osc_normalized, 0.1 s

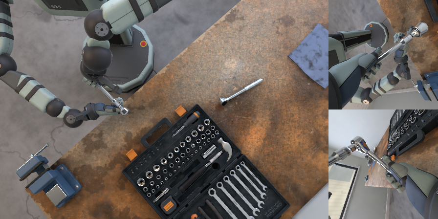R 427 217 140, -80 53 29, 38 81 -45, 0, tips 54 81 66, 19 36 48, 4 36 44, -10 35 41. L 449 129 260, 65 -52 -55, 63 -4 78, 0, tips 46 -84 66, 19 -38 47, 4 -37 44, -10 -36 40. Camera 568 378 984, -11 -1 -99, -6 100 0

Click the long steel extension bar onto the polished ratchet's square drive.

[0.000, 0.000, 0.000, 0.000, 0.000, 0.000, 1.00, 0.000, 0.000, 0.000, 0.000, 0.000, 0.000, 0.000, 0.000, 0.000, 0.000, 0.000, 0.000, 0.007, 0.005, -0.004, 0.000, 0.000, 0.000, 1.00, 0.000, 0.000, 0.000, 0.000, 0.000, 0.000, 0.000, 0.000, 0.000, 0.000, 0.000, 0.000]
